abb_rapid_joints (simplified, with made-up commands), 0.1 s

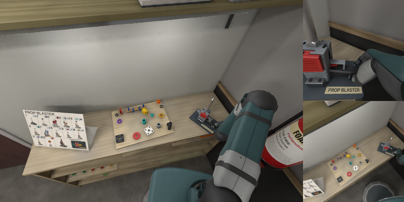R joints 23 67 110 -44 44, 575 -182 38, 43 27 -86, 55 -84 1, 10, tips 9 34 122, 14 72 126, 7 45 63. Torso joints 781. Base. Head 11 51. Camera 15 185 927, 61 12 -78, 19 -98 0
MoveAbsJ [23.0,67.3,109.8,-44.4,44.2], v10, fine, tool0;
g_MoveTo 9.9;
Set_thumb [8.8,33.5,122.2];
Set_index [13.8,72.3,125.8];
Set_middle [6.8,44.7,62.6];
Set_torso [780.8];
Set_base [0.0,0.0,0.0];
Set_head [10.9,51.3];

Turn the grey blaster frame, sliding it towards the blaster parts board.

MoveAbsJ [21.3,67.2,111.4,-45.5,45.1], v100, fine, tool0;
g_MoveTo 0.0;
Set_thumb [17.7,56.0,113.3];
Set_index [20.6,36.8,113.1];
Set_middle [6.8,43.9,63.2];
